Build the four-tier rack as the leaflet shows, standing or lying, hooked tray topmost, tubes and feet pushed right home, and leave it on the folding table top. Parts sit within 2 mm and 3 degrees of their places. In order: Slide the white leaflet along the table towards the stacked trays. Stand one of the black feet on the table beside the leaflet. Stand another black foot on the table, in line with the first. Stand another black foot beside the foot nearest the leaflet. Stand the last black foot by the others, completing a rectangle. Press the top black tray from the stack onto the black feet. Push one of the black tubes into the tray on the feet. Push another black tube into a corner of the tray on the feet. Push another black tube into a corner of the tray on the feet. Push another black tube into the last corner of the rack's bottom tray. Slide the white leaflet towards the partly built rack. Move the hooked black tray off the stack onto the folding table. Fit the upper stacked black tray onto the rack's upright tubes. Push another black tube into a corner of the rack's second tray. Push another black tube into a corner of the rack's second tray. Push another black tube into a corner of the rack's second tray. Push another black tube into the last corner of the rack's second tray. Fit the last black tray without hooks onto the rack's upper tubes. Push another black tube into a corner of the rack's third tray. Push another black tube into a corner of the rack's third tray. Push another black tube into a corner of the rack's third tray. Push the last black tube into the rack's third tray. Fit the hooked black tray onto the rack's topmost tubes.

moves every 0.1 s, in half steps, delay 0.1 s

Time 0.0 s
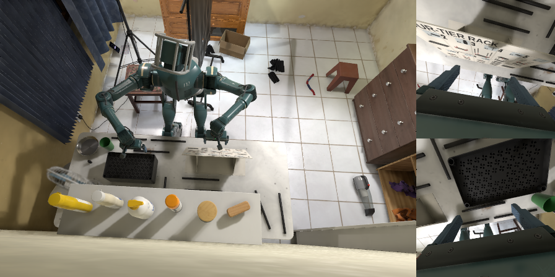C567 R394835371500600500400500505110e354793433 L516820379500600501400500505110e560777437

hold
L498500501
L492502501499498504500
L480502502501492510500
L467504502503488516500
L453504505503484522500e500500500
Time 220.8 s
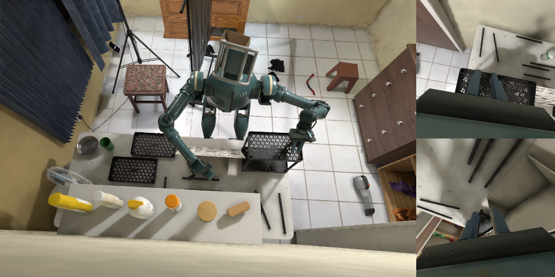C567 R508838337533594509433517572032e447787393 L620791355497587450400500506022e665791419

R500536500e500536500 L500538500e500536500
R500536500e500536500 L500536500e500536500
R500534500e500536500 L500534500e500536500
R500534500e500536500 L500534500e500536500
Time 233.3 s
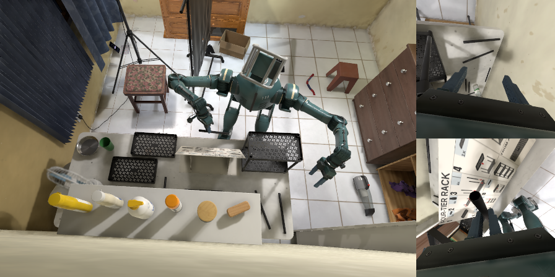C567 R506826401524591466446542573013e452803475 L648814322461581457494451413080e695807405

B484538473
B484538473
R500500500 B484539472
B484539472
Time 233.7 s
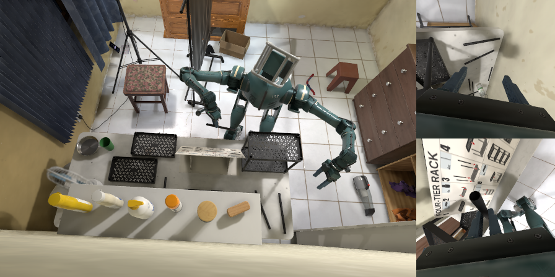C567 R518826410521591464453542578013e470803488 L652814319457581460487450414080e706807398

B483539472
B483540472
B483541471
B484540471
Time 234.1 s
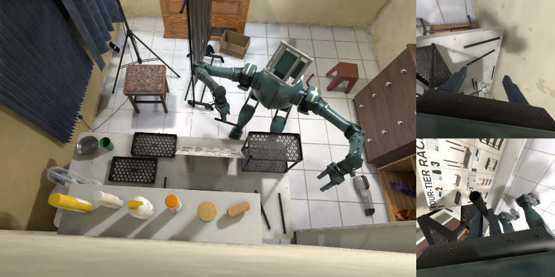C567 R531826419518591462460542581013e489803501 L657814316454581464479450416080e717807390

B484540471
B483540472
B483540472
B484539472
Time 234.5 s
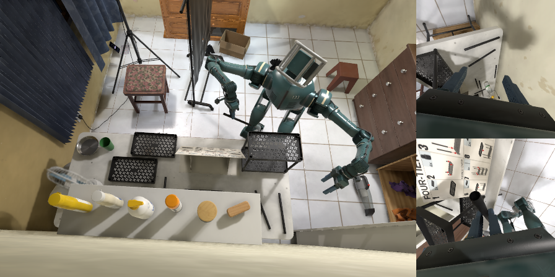C567 R544826426514591461467542585013e511803511 L661814312451581468472451418080e728807381

B484539472
B484538473
B484537474
B485536474
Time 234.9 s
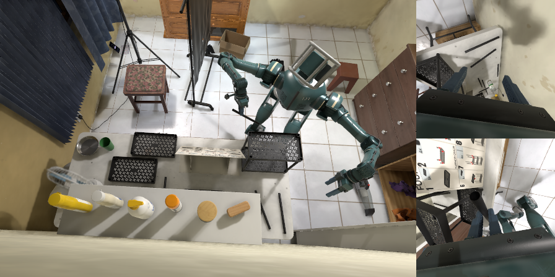C567 R558826431511591460474542587013e532803519 L665814309448581473465451421080e737807371

B486535475
B486534476
B486532477
B487531477
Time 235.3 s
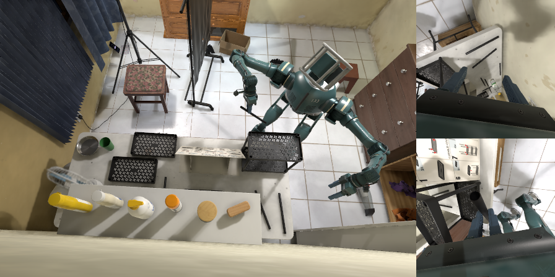C567 R571826435508591459481542589013e551803525 L668814305446581477459451423080e745807362

B487530479
B488528480
B489526481
B490525482
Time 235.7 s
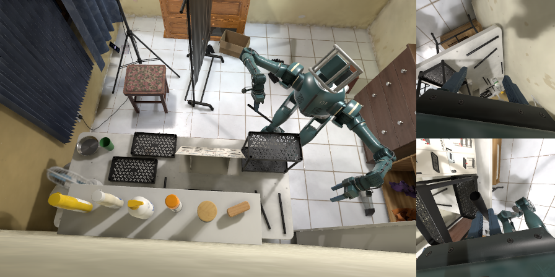C567 R582826438505591459487542590013e569803529 L670814302445581480454450426080e751807353

B490523484
B490521485
B492519486
B493518487
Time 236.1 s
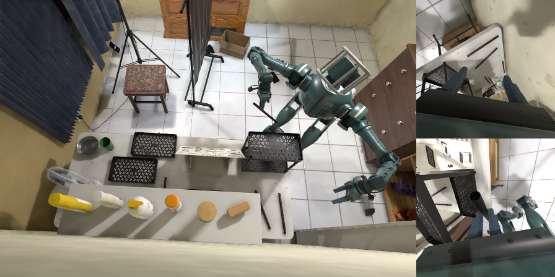C567 R590826440503591459491542591013e582803532 L672814299444581483450450429080e755807347

B493516489
B494513491
B495511492
B496509493
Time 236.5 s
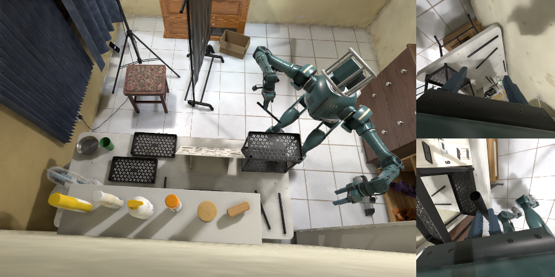C567 R596825441502591459494542591013e591803533 L673814298443581485448450430080e758807342

B497507495
B498504497
hold
B500502497
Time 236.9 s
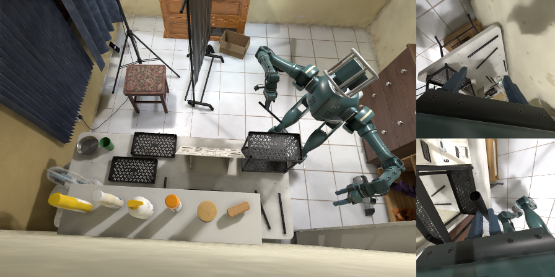C567 R598826441501591459495541591013e596803533 L673814297443581485447450431080e759807339

B501504492
B502508483
B503512474
B505516466
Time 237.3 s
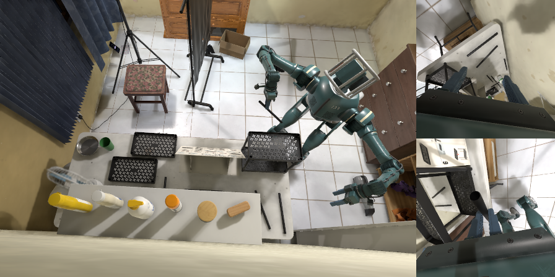C567 R598826443500591458499542591013e598803535 L668814296443581487445450433080e756807337

B506520458
B507523450
B508526443
B509529437
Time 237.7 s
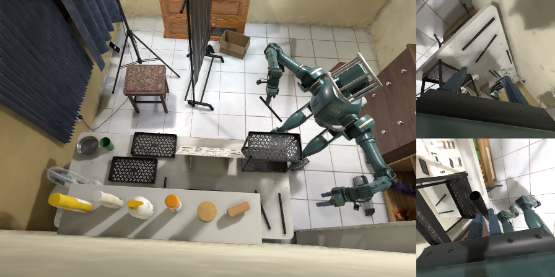C567 R600826450494591459511542590013e611803540 L649814295441581496436450441080e743807324

B510531432
B511533428
B512535424
B512536421
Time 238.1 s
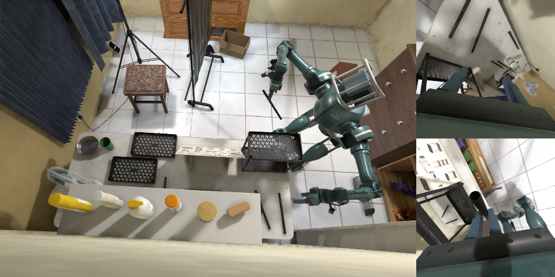C567 R604826460485591461530542586013e634803546 L619814298442581508425451456080e718807307

B512536420
B512536419
B513537419
B512536422
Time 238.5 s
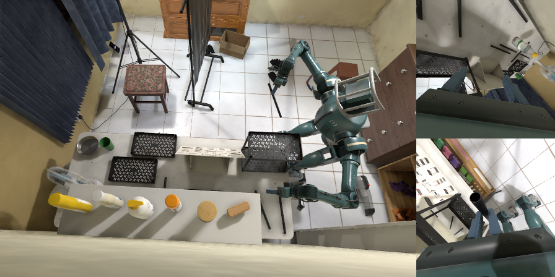C567 R612826471476591466550542576013e662803546 L586814310446581522416451476080e685807294

B511535424
B511533428
B511531431
B509528437
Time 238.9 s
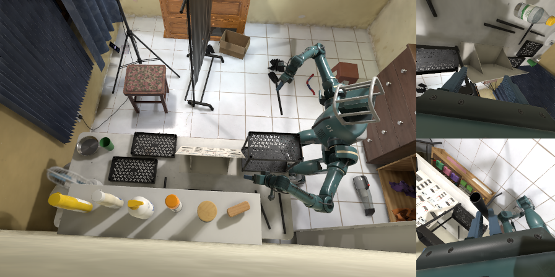C567 R622826478469591472566542562013e688803540 L560814328452581534413451496080e651807290

B508526443
B507523450
B506520458
B505516465
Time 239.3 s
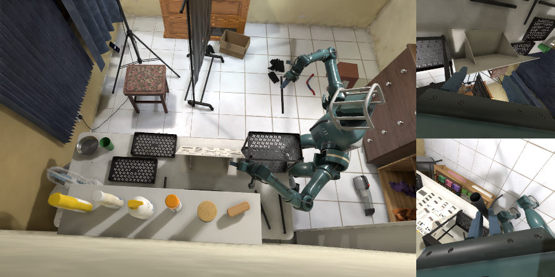C567 R629826483465591478576542550013e706803532 L543814345459581542414451510080e625807292

B503512473
B502508482
B501504491
hold
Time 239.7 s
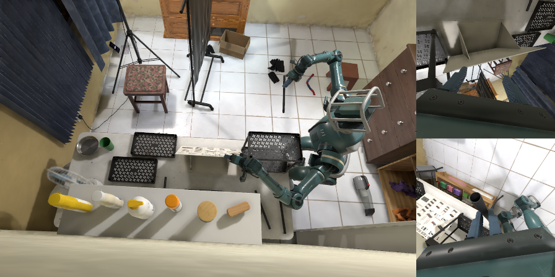C567 R633826484463591480579542544013e714803527 L537814353462581544415451517080e613807295

hold
hold
hold
L499502498500498500500
R499500503505496503500 L499506490504490499500
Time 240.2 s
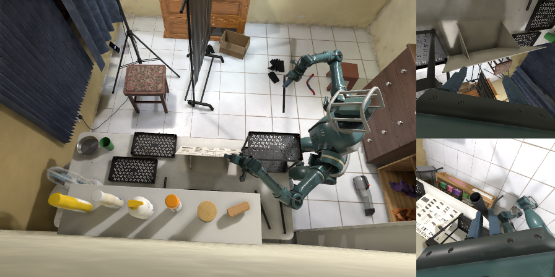C567 R633826484463591480579541544013e714803527 L537814353462581545415450517080e613807295

R495500504510492505500 L495514478508482498500
R491500505513488508500 L494526462512474498500
R485500507516486510500 L491538448516468497500
R485498507518486509500 L492544437515466495500
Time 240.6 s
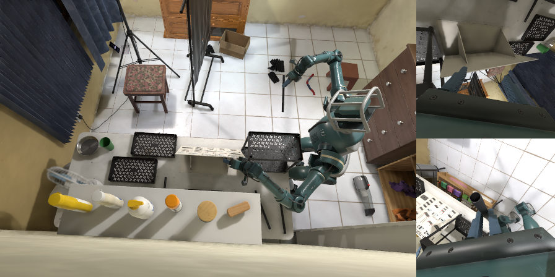C567 R631826485461591485574541553013e714803527 L535818347456579543413451500080e616809291

R484498509518488509500 L491546434515466495500
R484500509518488509500 L490548432516466497500
R484500509518486509500 L489550428516466497500
R482500508518486509500 L489552428515466495500
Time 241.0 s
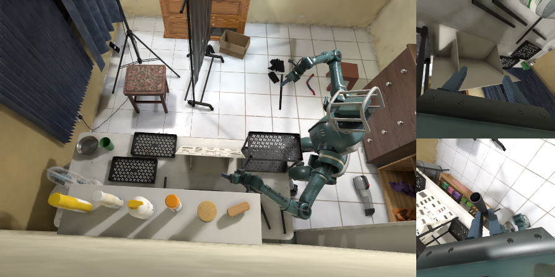C567 R628825487456589493566537565013e712802526 L533829332448575540415456471080e625814283

R482500508518486509500 L491554427515466495500
R482500510518486509500 L490554425513466496500
R484498509518486509500 L490554425514466498500
R484498509518486509500 L490554425514466498500
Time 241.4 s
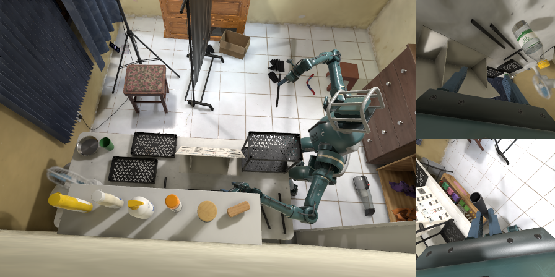C567 R624825489450587500556532577013e711802526 L531841316440573534425464445080e633817277

R482500508518486509500 L490556423515466495500
R482500508518486509500 L492558425515466495500
R482498510516486510500 L491556427516466497500
R482498510516486510500 L492558425516466497500
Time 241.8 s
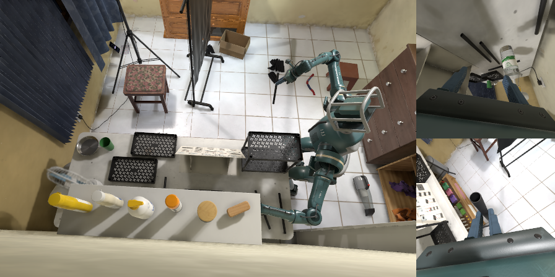C567 R620825491444583506545524586013e710803526 L529853299435571526441474424080e638818275

R484498508518486509500 L491558427513466496500
R484498508518486509500 L493560427513466496500
R484498508518486509500 L493562428515466495500
R484498508518488509500 L492562431516466497500
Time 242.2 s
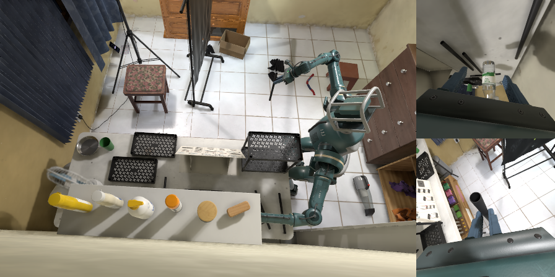C567 R616825493438578510534514593013e710803526 L527866282431571517462485409080e639818274

R484498508518488509500 L491564435514466498500
R485498507516488510500 L494562443511470496500
R489498506513488508500 L496556455511474496500
R495500504510490505500 L498544469510478497500
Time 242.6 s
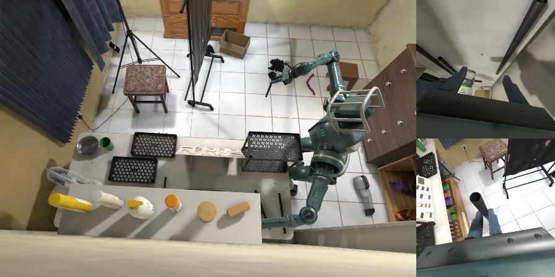C567 R613824495432572514524504597013e710804527 L525880269430571508485496401080e635820276

R496500501508494504500 L499530484506486498500
L500518494502492499500
L499510498
R500500500500500500500 L500504500
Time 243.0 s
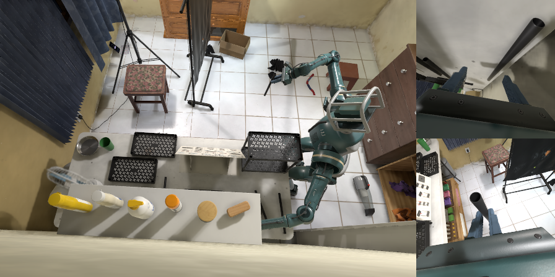C567 R612824495430569515520500598013e711805527 L525886266431572504495500400080e633822277

hold
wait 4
R502500499
L502500499
hold
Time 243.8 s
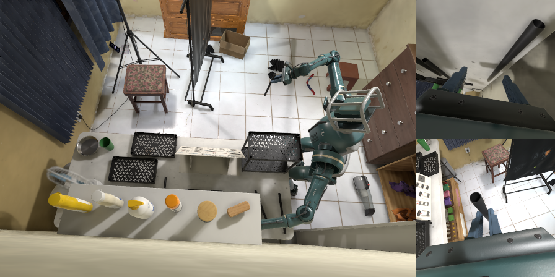C567 R613824495430569515520500598013e711805527 L525886266431572504494500400080e632822278

hold
hold
L500510494
L498520488500498500500
L499526492
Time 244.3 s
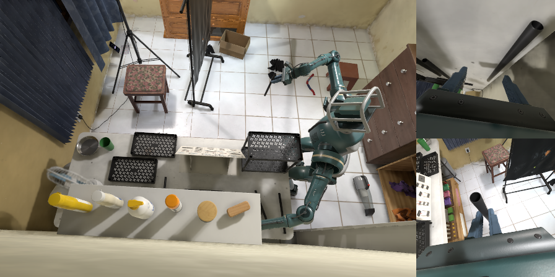C567 R613824495430569515520500598013e711805527 L525887265431572504495500400080e632822278

L501526497
L500522500
L500514500
L500506500
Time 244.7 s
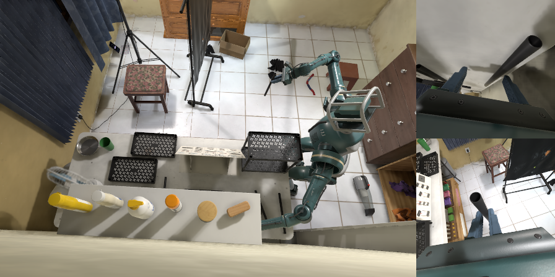C567 R613824495430569515520500598013e711805527 L525892264431572503495500400080e630824279

hold
hold
L500500500500500500460
L500500500500500500460
L500500500500500500460
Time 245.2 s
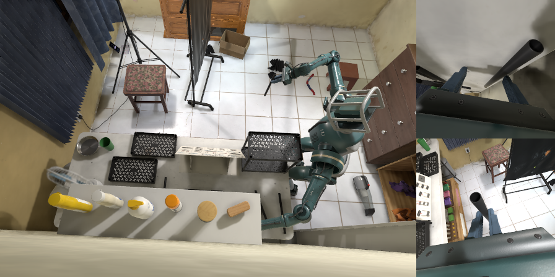C567 R613824495430569515520500598013e711805527 L525893264431572503495500400080e630824279

L500500500500500500460
L500500500500500500460
L500500500500500500460
L500500500500500500460
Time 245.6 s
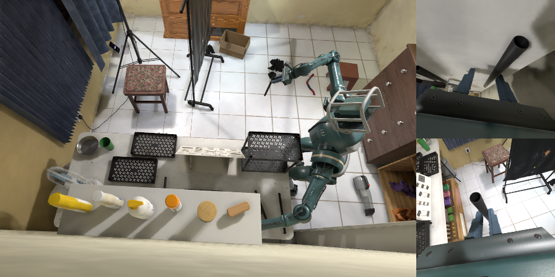C567 R613824495430569515520500598013e711805527 L525893264431572503495500400043e630824279

L500500500500500500465
hold
hold
hold
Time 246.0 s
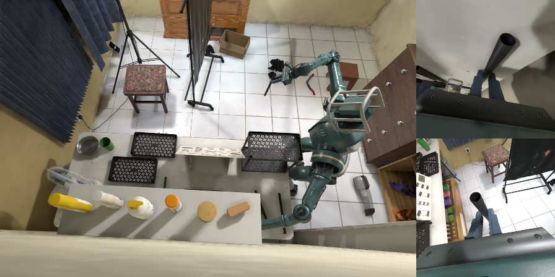C567 R613824495430569515520500598013e711805527 L525893264431572503495500400014e630824279

hold
L500498500
L500490500
L500482500
L500484500
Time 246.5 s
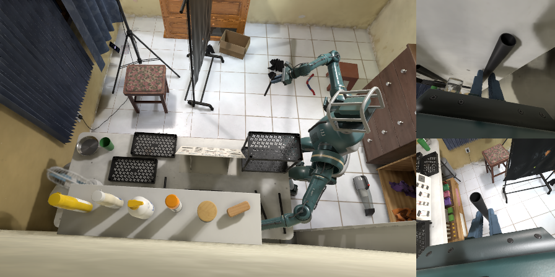C567 R613824495430569515520500598013e711805527 L525892264431572503495500400013e630824279

L500494500
L500500500
hold
R500498500 L500496500
R496488501 L500472500
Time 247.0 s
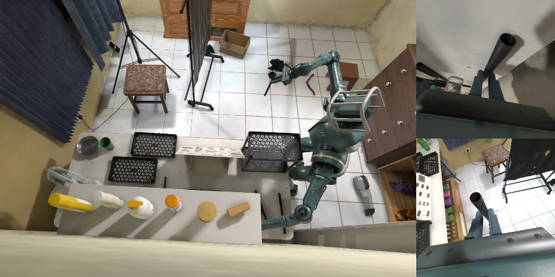C567 R613824495430569515520500598013e711805527 L525890264431572503495500400013e631823278

R494478500500498500500 L501446502500502500500
R492470501 L511436509496510501500
R488462502 L521434520491520505500
R487458500 L533426531488526508500
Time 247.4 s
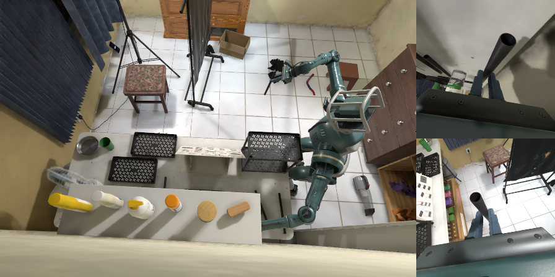C567 R611820495430570514519500598013e710804526 L526881265430572505492499400013e635821276

R487460500 L540416544488528508500
R488462502500498500500 L542414551488528508500
R488462502 L541416556488530508500
R488460502 L540418558490530508500e551494488
